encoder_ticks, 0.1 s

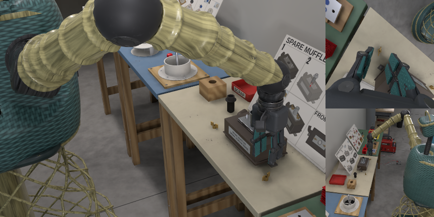R joints 155 55 0 112 -66 -54 2, 611 -534 104, 0 0 -100, -35 94 0, 40. Torso joints 661. Base. Camera 44 -1319 812, 28 82 -50, 93 -37 -7
3816,2677,2045,3318,1293,1429,2065,40,661,0,0,2048

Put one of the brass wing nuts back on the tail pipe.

3770,2683,2053,3317,1262,1462,2084,40,661,0,0,2048
